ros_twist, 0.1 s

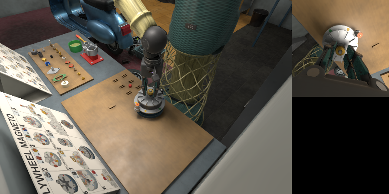R 638 -11 131, 0 0 -100, 34 -94 0, 33. Base. Camera 1115 207 655, -60 -30 -74, -48 88 3

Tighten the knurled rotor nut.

twist: {linear: {x: 0.001, y: 0.005, z: -0.001}, angular: {x: 0.00, y: 0.00, z: 1.98}}
gripper: {position: 0.033}
cmd_vel: {linear: {x: 0.000, y: 0.000}, angular: {z: 0.00}}
